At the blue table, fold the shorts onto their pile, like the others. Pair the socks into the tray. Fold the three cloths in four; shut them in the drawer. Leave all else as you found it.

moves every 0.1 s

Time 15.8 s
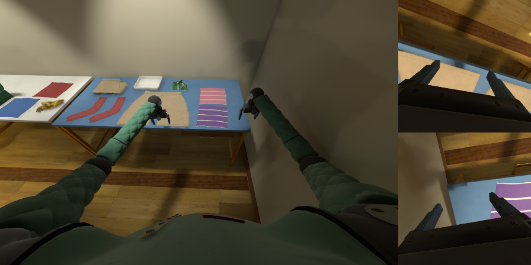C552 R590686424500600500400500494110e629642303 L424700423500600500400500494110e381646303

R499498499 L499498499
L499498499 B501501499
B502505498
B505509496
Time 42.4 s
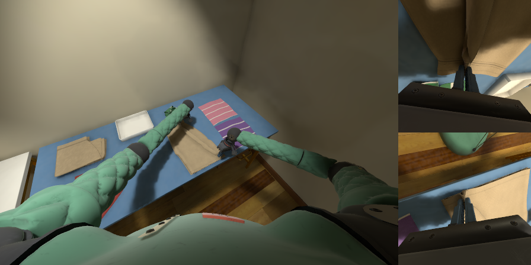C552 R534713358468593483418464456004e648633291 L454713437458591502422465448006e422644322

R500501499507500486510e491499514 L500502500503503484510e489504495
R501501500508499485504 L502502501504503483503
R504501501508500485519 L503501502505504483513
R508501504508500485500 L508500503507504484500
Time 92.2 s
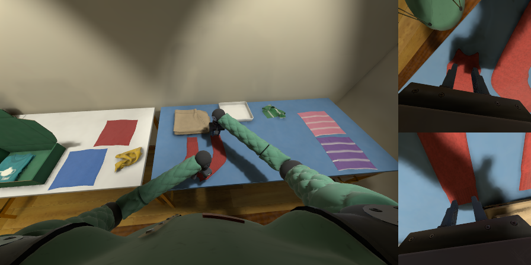C552 R531710401500600500400500492032e611654304 L504713326500600500437500577034e396675262

R502522495 L499507499
R499512499
R499503499
hold
hold
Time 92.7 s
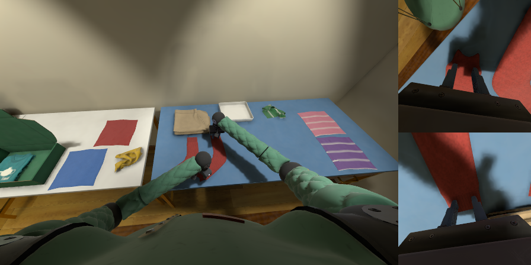C552 R531715400500600500400501492032e611655302 L504715326500600500437500577034e397675261

hold
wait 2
R498498499 L498499499
hold
L499499499
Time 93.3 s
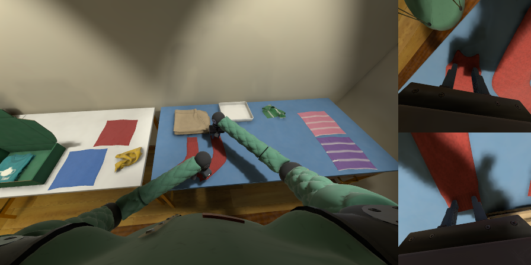C552 R531715400500600500400500492032e611655302 L504715326500600500437500577034e396675261

hold
hold
R499501499 L499501499
R499503499 L499504499
R499504499 L499505499
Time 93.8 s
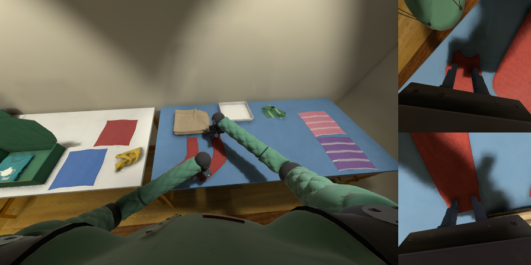C552 R531716401500600500400501492032e610655302 L504716326500600500437500577034e396675261

R499504499 L500504499
L500502499500501500497
R500501499 L499501499500501500496
L499501499500500500509
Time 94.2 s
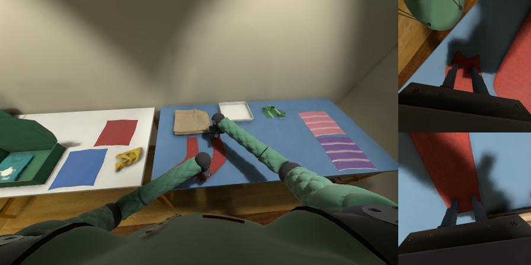C552 R531717401500600501400500492032e610656303 L504717326500600500437500578033e396675262

hold
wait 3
R499501499500500500493 L499501499500500500493
hold
hold
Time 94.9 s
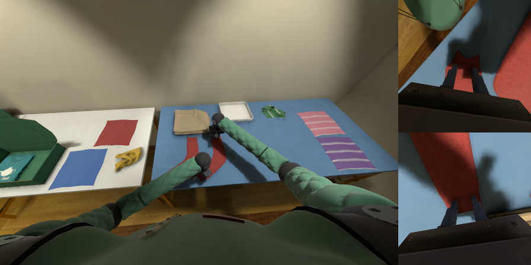C552 R531717401500600500400500492031e610656303 L504717326500600500437500578030e396675261

hold
hold
hold
R500501499500500500494 L499501499500500500494
hold
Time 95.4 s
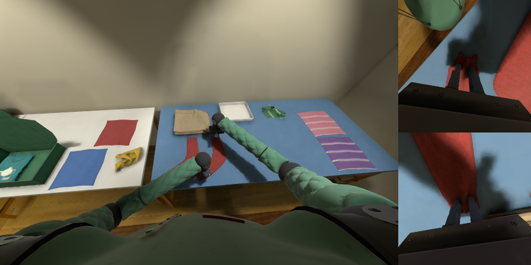C552 R531717401500600500400500492019e610656303 L504717326500600500437500578020e396675261

L499501499500500500497
hold
hold
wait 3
L499501499500500500503
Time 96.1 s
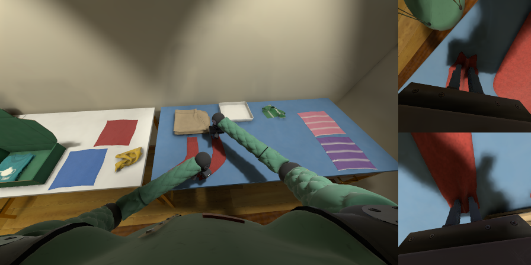C552 R531717401500600500400500492019e610656303 L504717326500600500437500578017e396675261

hold
hold
L499501499500500500497
hold
hold
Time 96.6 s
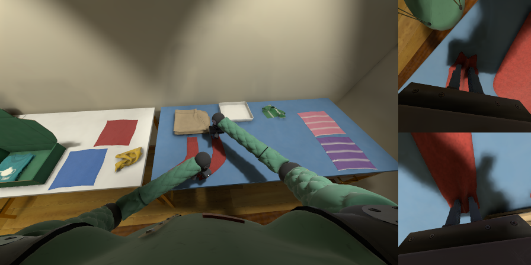C552 R531717401500600500400500492019e610656303 L504717326500600500437500578017e396675261

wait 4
L499501499500500500503
hold
hold
L499501499500500500497
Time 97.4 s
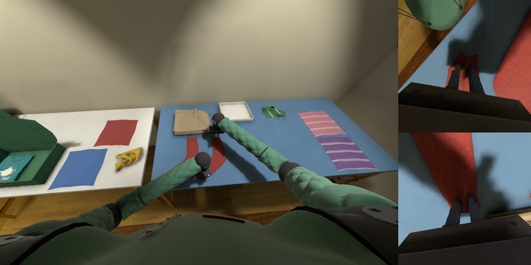C552 R531717401500600500400500492019e610656303 L504717326500600500437500578020e396675261

hold
hold
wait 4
L499501499500500500503
hold
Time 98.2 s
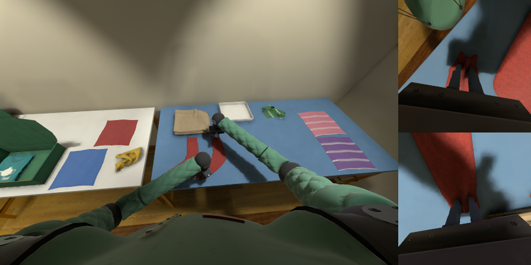C552 R531717401500600500400500492019e610656303 L504717326500600500437500578018e396675261

hold
L499501499500500500497
hold
hold
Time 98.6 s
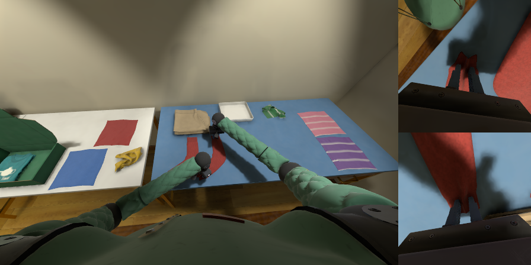C552 R531717401500600500400500492019e610656303 L504717326501600500437500578019e396675261

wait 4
L499501498500500500503
hold
hold
L499501499
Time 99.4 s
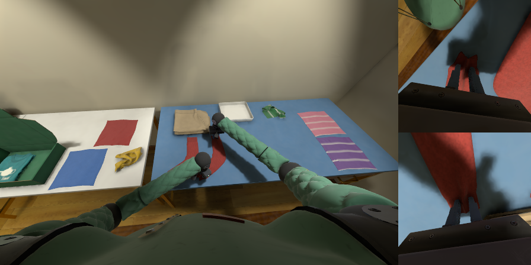C552 R531717401500600500400500492019e610656303 L504717326501600500437500578021e396675261

L499501499500500501497
hold
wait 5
L499501499500500500503
R500501499500500500493 L499501499500500500496
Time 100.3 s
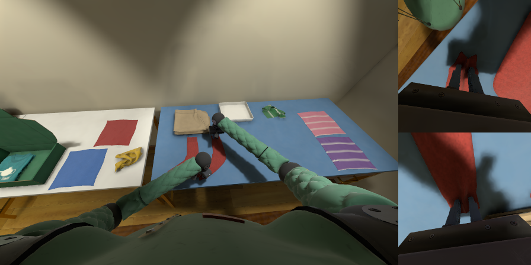C552 R531717401500600500400500492019e610656303 L504717326500600500437500578018e397675261

hold
hold
L499501499500500500497
hold
